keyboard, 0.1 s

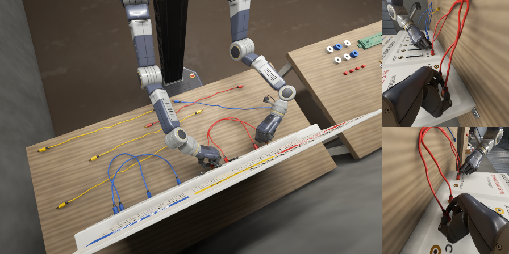R 166 795 69, 30 64 -71, 92 0 40, 0, tips 22 38 104, 18 59 108, 7 45 63, -10 44 56, -22 42 51. L 429 798 188, 30 64 -71, 92 0 39, 3, tips 19 -34 107, 18 -59 108, 7 -46 62, -10 -43 56, -22 -41 51. Base. Camera 868, 8 95 30, 100 -9 0

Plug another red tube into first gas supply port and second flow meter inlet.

L> x3
